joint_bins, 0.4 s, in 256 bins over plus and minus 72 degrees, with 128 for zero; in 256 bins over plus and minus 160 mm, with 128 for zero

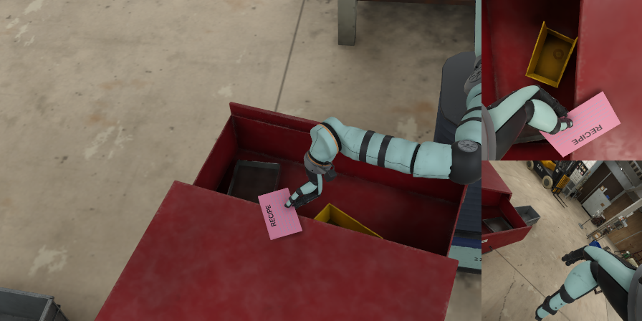R joints 163 47 -84 94 -108 116 -137, 405 20 486, 0 0 -100, 100 0 0, 81, tips 13 -10 103, 18 89 104, 3 90 105. L joints 62 104 -46 97 104 -84 -97, 553 569 207, 69 58 -42, 33 27 91, 0, tips 12 -31 105, 17 -42 105, 4 -44 105. Torso joints 126. Camera 329 1384 1471, 23 -58 -78, -97 -22 -12

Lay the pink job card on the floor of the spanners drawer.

128 128 128 128 128 128 128 255 128 128 128 128 128 128 128 128 128 133 129 131 129 134 118 131 0 128 126 127 128 129 128 128 130 128 128
